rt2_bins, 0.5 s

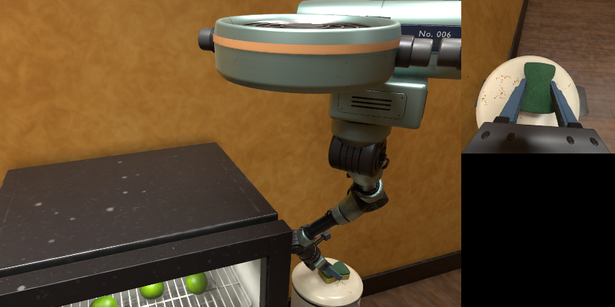R 122 -352 408, -48 -52 -71, -71 71 -4, 45. Camera -25 777 1330, 40 -83 -40, -90 -43 -1

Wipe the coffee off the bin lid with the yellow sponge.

0 180 115 126 138 152 173 118
